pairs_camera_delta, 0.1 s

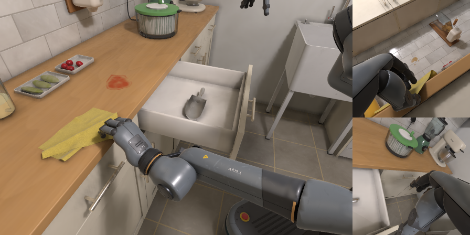R 302 -418 791, -3 77 64, -44 -59 68, 96, tips 17 -13 122, 29 106 124, 6 107 125, -18 107 121. L -167 44 568, -70 2 71, 37 86 35, 20, tips 17 -24 124, 25 -63 124, 6 -60 125, -14 -60 121. Camera 570, 3 -77 -64

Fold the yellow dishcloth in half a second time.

L: position x=+1 y=+0 z=-2 grip=-4 thumb thumb_x=+0 thumb_y=+0 thumb_z=+0 index index_x=+0 index_y=+4 index_z=+0 middle middle_x=+0 middle_y=+5 middle_z=+0 ring ring_x=+0 ring_y=+6 ring_z=+0
